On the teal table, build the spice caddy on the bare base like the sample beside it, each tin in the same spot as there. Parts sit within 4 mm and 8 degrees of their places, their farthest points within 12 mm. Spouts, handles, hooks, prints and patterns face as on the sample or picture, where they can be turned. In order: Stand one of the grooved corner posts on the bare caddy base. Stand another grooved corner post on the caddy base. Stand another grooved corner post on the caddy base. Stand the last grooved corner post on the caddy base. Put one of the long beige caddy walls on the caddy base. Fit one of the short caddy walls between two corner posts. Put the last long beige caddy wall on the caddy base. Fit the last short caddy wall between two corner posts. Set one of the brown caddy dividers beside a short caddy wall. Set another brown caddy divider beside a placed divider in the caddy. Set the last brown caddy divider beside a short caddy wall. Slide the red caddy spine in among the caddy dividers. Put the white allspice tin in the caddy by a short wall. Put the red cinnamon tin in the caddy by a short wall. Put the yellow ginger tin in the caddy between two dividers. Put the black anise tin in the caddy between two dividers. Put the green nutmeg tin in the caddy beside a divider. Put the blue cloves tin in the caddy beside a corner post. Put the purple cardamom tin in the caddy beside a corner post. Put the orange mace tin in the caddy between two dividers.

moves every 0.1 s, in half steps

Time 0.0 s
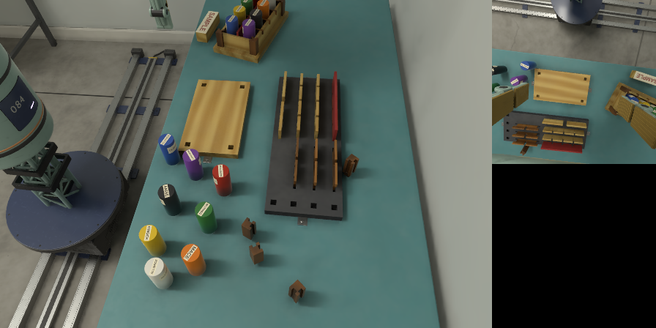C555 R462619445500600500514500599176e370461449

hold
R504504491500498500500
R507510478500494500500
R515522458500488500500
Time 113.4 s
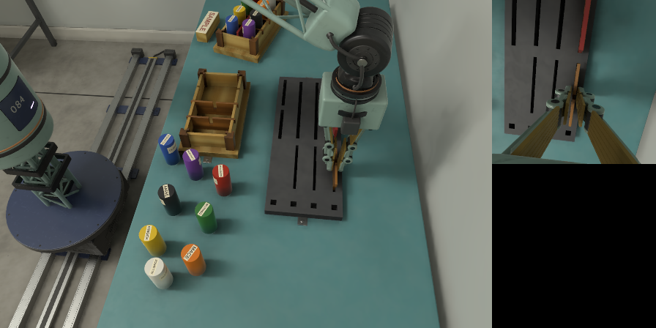C555 R552686379500600500599500487006e448554409

hold
hold
hold
hold
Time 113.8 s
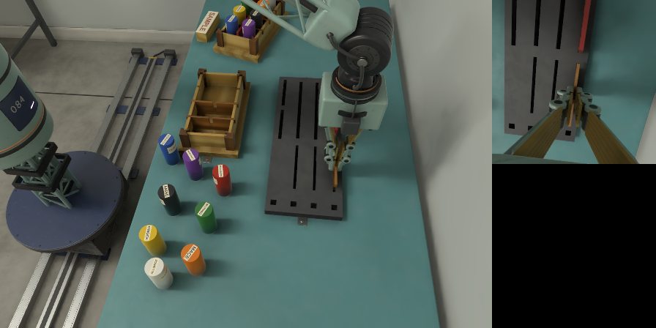C555 R552686379500600500599500487004e448554409

hold
hold
R500486500
R498468500
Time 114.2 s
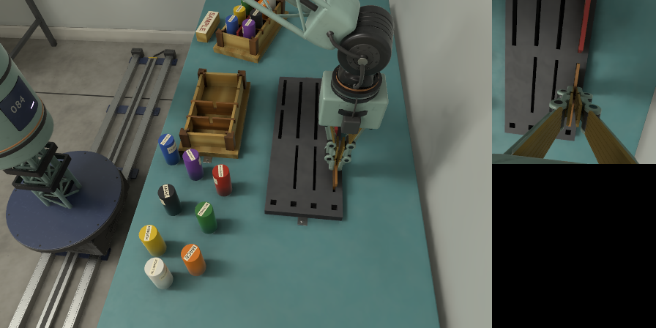C555 R552684379500600500599500487004e448554409

R497448503500498500500
R490442511500496500500
R468448530500486500500
R445456548500476500500
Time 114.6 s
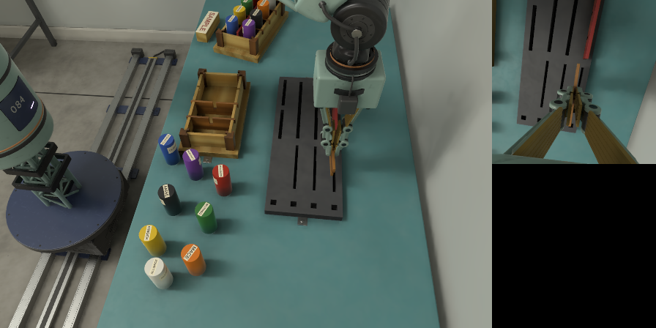C555 R547673384501600500600499495004e444543412

R427470564500470502500
R420480570501466504500
R414488573501464506500
R415488575501464506500
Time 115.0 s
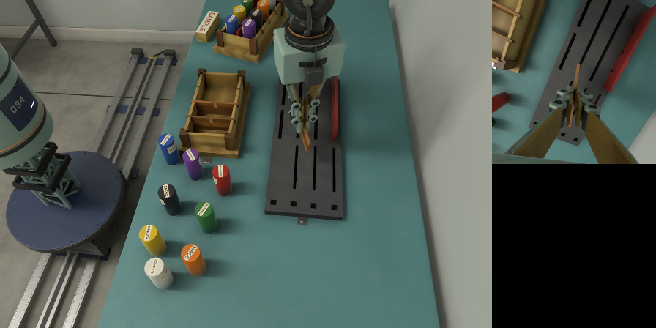C555 R530669398502600499598498520004e434521420

R417490575501464506500
R416490573501464506500
R416490573501464506500
R414490573501464506500
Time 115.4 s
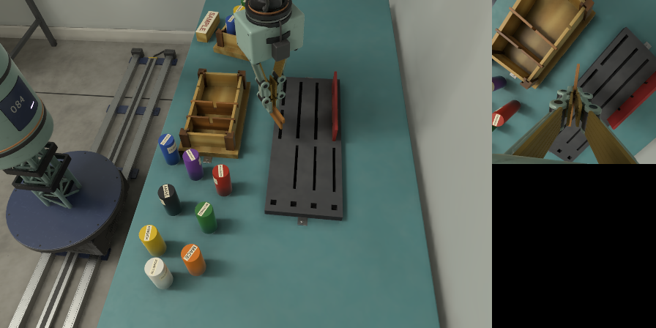C555 R512667414502600499589499545004e425505429

R415490575501464506500
R417490575503464505500
R416490573503464505500
R416492573501464504500
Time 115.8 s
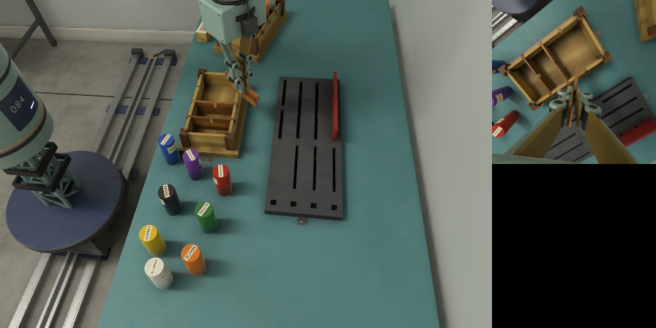C555 R494665430502600499574499567004e415494438

R422494569501464504500
R429496564501468504500
R444508550503476505500
R461520534503484505500
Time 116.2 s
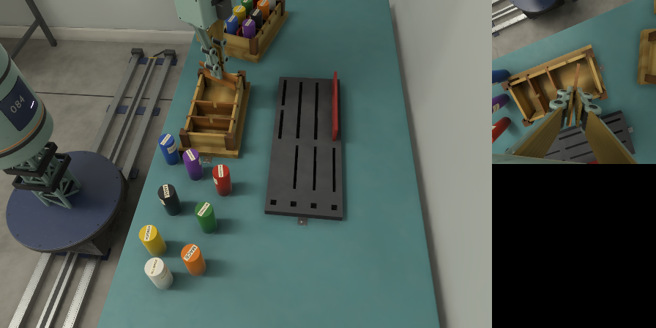C555 R479665442502600499558500581004e408486446

R483528516503490505500
R495526505
R502516500
hold
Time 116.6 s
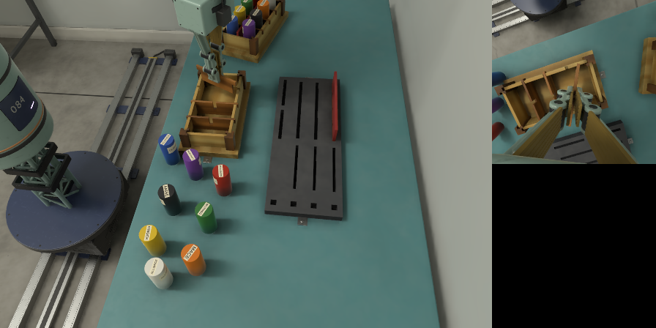C555 R478669443499600500556500583004e410488446

R500500500
hold
R500502500500498498500
R500510500500486500500
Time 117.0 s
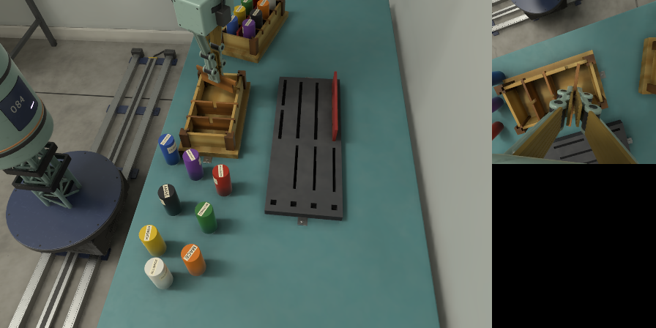C555 R478670443500600500554500584004e410488446

R500520500500470500500
R500526500500464500500
R500524500500464498500
R500514500500462498500
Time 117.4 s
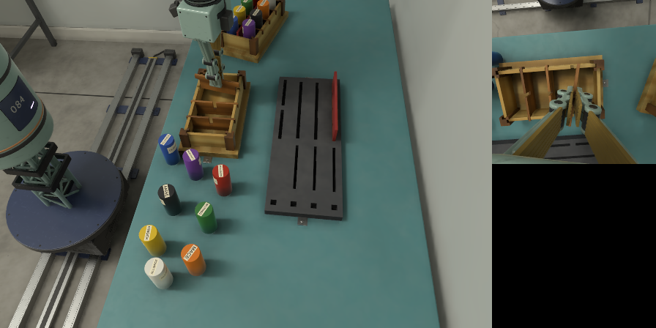C555 R478675443500600500530500595004e413491446

R500508500500464500500
R500506500500476500500
R500508500500488500500
R500514500500494500500
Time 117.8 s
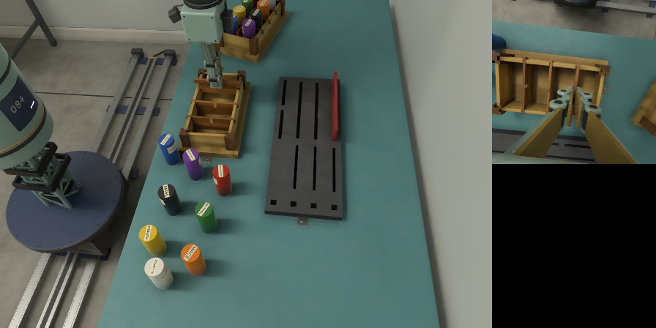C555 R478676443500600500515500599004e414492446

R500522500
R500518500
hold
hold
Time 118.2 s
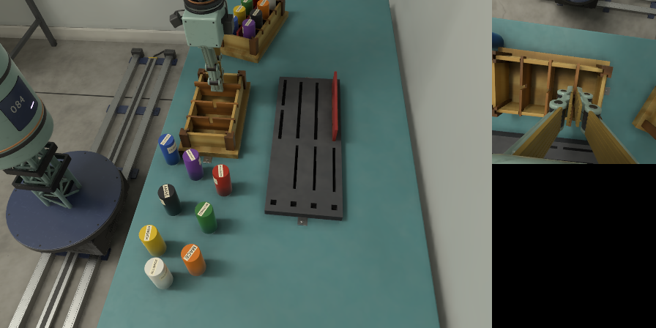C555 R478678443500600500514500599004e416494446

hold
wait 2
R500504500
R500510500
R500514500
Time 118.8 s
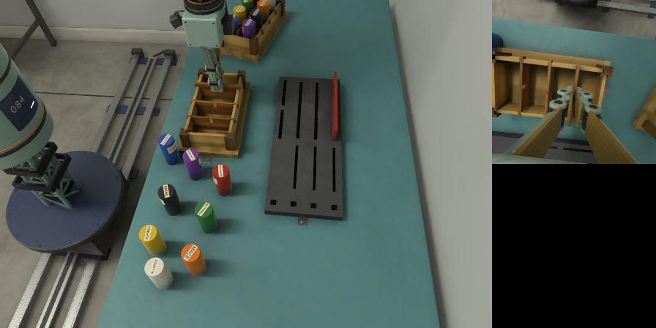C555 R478679443500600500514500599004e416494446

R500514500
R500512500
R500512500
R500514500
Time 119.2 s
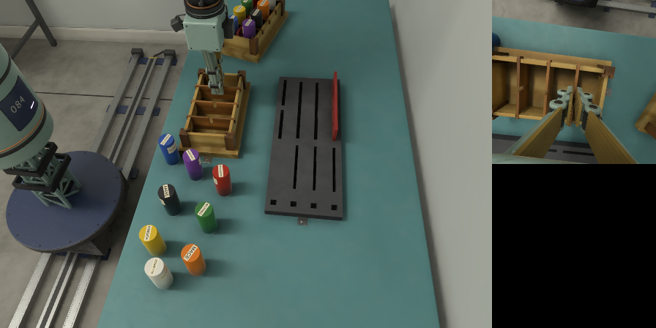C555 R478682443500600500514500599004e418496446

R500514500
hold
R500500500
hold
hold
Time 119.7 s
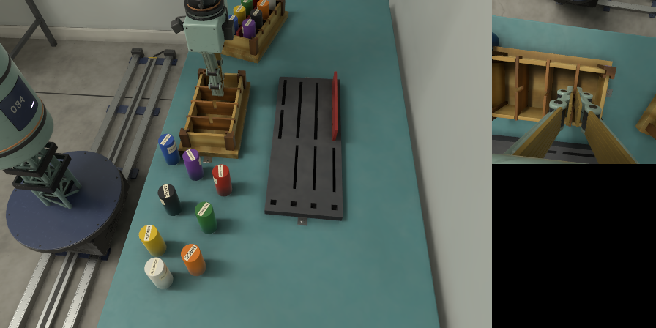C555 R478682443500600500514500599004e418496446

hold
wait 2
R502500500500500500515
hold
R500500500
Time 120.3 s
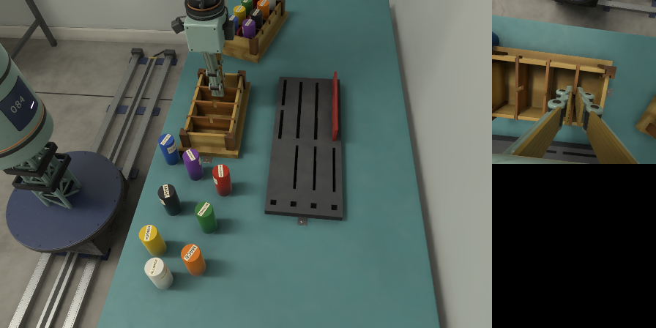C555 R478683443500600500514500599015e418496446

hold
hold
hold
R500486500
